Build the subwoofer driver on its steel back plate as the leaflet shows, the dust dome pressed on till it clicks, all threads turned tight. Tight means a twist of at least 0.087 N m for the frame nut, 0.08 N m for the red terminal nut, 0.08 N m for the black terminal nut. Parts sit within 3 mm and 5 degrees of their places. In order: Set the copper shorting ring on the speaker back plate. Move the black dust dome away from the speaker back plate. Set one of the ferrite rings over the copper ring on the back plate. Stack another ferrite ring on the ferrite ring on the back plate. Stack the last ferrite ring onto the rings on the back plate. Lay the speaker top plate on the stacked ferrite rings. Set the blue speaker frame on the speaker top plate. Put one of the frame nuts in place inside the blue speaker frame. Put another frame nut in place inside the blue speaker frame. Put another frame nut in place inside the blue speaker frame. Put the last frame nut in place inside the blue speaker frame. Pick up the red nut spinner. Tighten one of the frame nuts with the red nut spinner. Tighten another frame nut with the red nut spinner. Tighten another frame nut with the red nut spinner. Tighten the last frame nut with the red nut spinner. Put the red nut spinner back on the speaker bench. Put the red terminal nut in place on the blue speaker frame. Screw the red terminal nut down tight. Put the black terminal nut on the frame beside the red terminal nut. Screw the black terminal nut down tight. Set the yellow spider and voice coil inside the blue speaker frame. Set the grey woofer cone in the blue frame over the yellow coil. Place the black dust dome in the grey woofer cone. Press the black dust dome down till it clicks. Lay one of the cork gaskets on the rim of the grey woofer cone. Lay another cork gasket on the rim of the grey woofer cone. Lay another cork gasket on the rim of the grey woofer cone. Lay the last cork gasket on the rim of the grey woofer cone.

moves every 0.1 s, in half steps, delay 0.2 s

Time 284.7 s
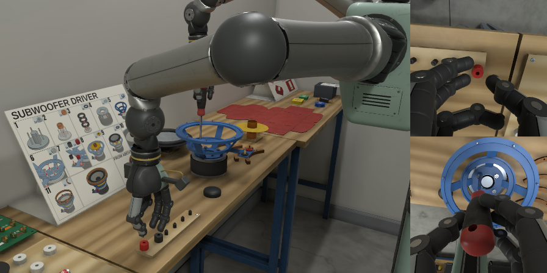C519 R499573543509600496527502596027t500477645i523507646m500522646r477506646e565478571 L472620434500600500453500412018t500518645i523485647m500483646r477520608e516520383

R504502505500582500500i500493497
R504502507500596500500i500493497r500498498
R504502505499592498500
R505502503499592498500i500501499r500496498
R505500503500588500500i500503500m500490497r500498499
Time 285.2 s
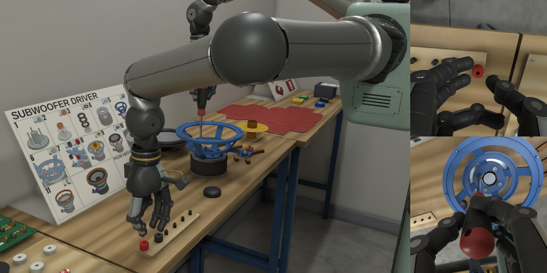C519 R499574544505600491578502562028t500475645i523498642m500521645r477505644e565483579 L472620434500600500453500412018t500518645i523485647m500483646r477520608e516520383

R505500503500556500500r500496498
R504500501500522500500i500502500m500492498
Ri500503500m500491497
Ri500504500
hold
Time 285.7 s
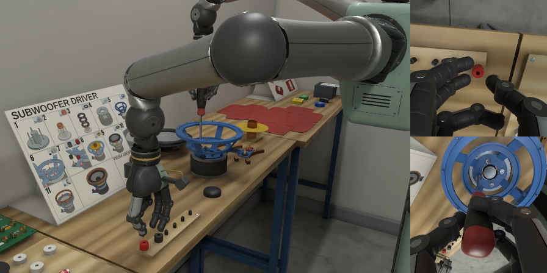C519 R499574544501600490597502524026t500477645i523500641m500521645r477505644e565487585 L472620434500600500453500412018t500518645i523485647m500483646r477520608e516520383

hold
R503480501500490500500
R503466501500474500500
R507470502499442503500
R516488503501414502500e504468469
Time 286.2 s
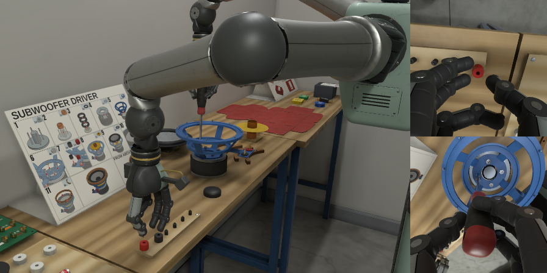C519 R498570544502600490594501533026t500477645i523502641m500521646r477504644e566484583 L472620434500600500453500412018t500518645i523485647m500483646r477520608e516520383

R523496507500402500500e508466468
R530498509500402500500
R536498513500402500500
R539496514498402501500
R538498513498400501500
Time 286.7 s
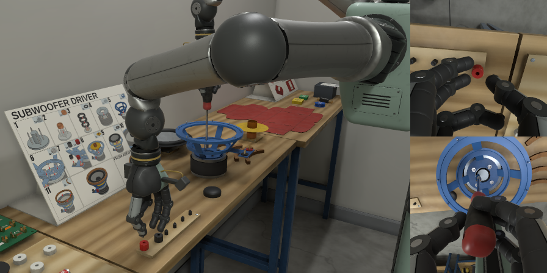C519 R505569546508600495534501594026t500477645i523502641m500521646r477504644e569475577 L472620434500600500453500412018t500518645i523485647m500483646r477520608e516520383

R535498511501400502500
R528498507501400502500
R520496504500408500500
R511498502500442500500
R505498503
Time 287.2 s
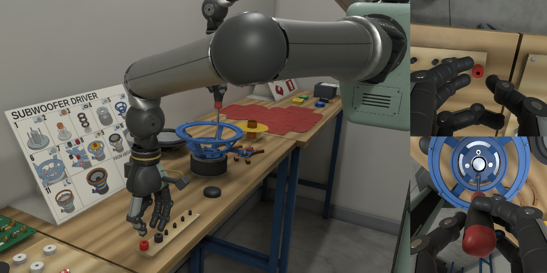C519 R512569549509600504445502583026t500477645i523502641m500521646r477504644e576465572 L472620434500600500453500412018t500518645i523485647m500483646r477520608e516520383

hold
hold
R507504502499480504500
R511510501500464506500
R509506501502474506500
